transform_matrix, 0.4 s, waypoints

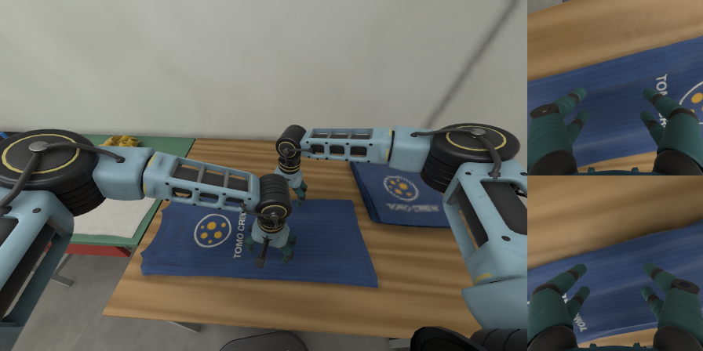R 508 -140 80, 0 -1 -100, -43 -90 1, 75, tips 18 -46 131, 19 46 132, -19 46 131, -19 -45 131. L 344 -59 80, 0 0 -100, 43 90 0, 74, tips 19 45 131, 19 -45 131, -19 -46 131, -19 45 131. Base. Camera 134 -13 577, 69 -10 -71, -14 -99 0
right matrix: 0.902 -0.431 0.002 0.508 -0.431 -0.902 -0.007 -0.140 0.004 0.005 -1.000 0.080; gripper: 0.075; thumb: 0.018 -0.046 0.131; index: 0.019 0.046 0.132; middle: -0.019 0.046 0.131; ring: -0.019 -0.045 0.131
left matrix: -0.903 0.431 0.000 0.344 0.431 0.903 0.002 -0.059 0.001 0.001 -1.000 0.080; gripper: 0.074; thumb: 0.019 0.045 0.131; index: 0.019 -0.045 0.131; middle: -0.019 -0.046 0.131; ring: -0.019 0.045 0.131
base: 0.000 0.000 0.000

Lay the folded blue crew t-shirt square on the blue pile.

right matrix: 0.898 -0.440 0.002 0.509 -0.440 -0.898 -0.007 -0.139 0.005 0.005 -1.000 0.080; index: 0.019 0.046 0.131; ring: -0.019 -0.046 0.131
left matrix: -0.899 0.439 0.002 0.344 0.439 0.899 0.006 -0.059 0.001 0.006 -1.000 0.080; gripper: 0.075; middle: -0.019 -0.045 0.131
base: -0.007 -0.041 0.202
